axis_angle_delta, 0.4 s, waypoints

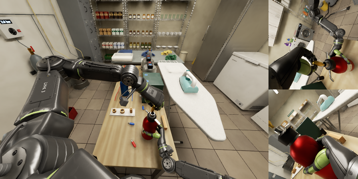R 424 112 112, 22 97 -9, 98 -22 0, 89, tips 16 -11 123, 21 94 126, 4 93 126, -12 93 122, -27 92 108. L 415 110 325, 37 1 -93, -4 100 0, 8, tips 15 -35 124, 24 -61 126, 6 -55 124, -10 -42 56, -22 -42 51. Base. Head 30 39. Camera 96 45 692, 67 39 -63, 50 -87 0

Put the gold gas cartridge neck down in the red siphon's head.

right position: 0.0 0.0 0.0; rotation: 0.68 0.73 0.00 0.2; gripper: 7.5; thumb: -0.3 1.8 0.2; index: 0.0 -1.1 0.2; middle: 0.0 -1.4 -0.1; ring: 0.0 -0.5 0.1; little: 0.0 -0.3 0.1
left position: 0.6 0.4 -0.4; rotation: -0.91 0.42 0.00 8.1; gripper: 0.0; thumb: 0.2 -0.9 -0.2; index: -0.2 0.9 -0.3; middle: 0.0 0.1 -0.1; ring: 0.0 0.0 0.0; little: 0.0 0.0 0.0
base: 0.0 0.0 0.0
head: 0.0 0.1
